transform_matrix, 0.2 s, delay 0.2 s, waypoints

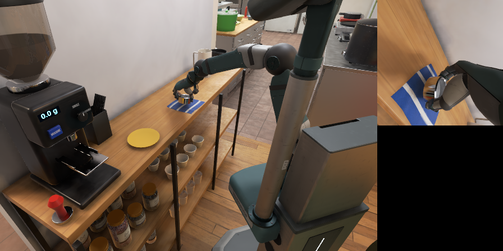R 594 250 26, 29 -21 -93, 64 77 2, 61, tips 16 7 125, 22 84 125, 4 83 126. Camera -408 518 554, 80 -23 -56, -28 -96 0
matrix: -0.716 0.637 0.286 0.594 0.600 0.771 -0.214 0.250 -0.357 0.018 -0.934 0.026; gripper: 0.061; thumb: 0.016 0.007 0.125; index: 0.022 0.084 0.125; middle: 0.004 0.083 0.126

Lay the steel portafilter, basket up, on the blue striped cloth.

matrix: -0.713 0.637 0.291 0.595 0.601 0.770 -0.215 0.249 -0.361 0.022 -0.932 0.027; gripper: 0.047; thumb: 0.018 0.046 0.117; index: 0.020 0.058 0.121; middle: 0.005 0.068 0.122
